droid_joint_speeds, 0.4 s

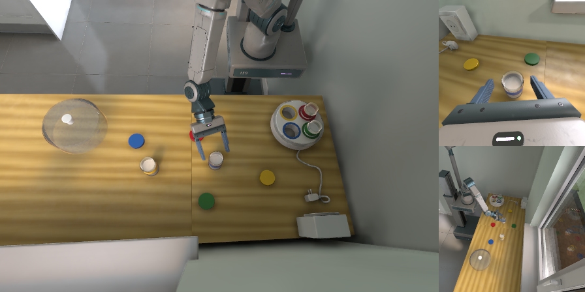R joints 52 36 16 118 97 36 32, 575 -216 92, 77 26 -59, 32 -95 0, 80. Torso joints 475. Camera 816 -267 827, -34 8 -94, 4 100 8

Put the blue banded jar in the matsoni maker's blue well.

[-0.08, 0.18, 0.00, -0.10, 0.15, -0.04, -0.16, 0.27, 0.000]
